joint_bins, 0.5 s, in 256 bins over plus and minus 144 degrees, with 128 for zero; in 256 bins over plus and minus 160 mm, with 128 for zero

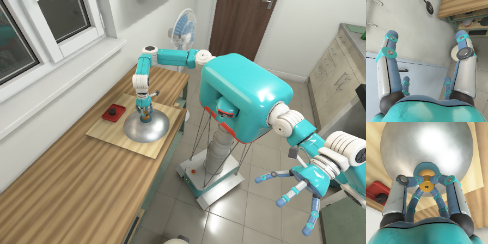R joints 70 63 -58 109 88 -94 12, 446 -260 112, 0 0 -100, 67 75 0, 21, tips 0 -17 122, 16 0 121, 0 17 121, -18 0 121. L joints 0 83 53 129 -97 86 -61, 383 461 381, 84 -1 -54, -4 -100 -5, 126, tips 0 73 123, 73 0 123, 0 -73 123, -73 0 123. Torso joints 390. Base. Camera 695 430 847, -40 -53 -75, -83 55 6

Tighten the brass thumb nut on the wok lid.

128 128 129 128 128 128 126 52 128 110 137 151 128 141 128 151 141 104 128 141 128 128 128 128 128 128 128 255 128 128 128 128 128 128 128 128 128 128 128 128 128 128 128 128
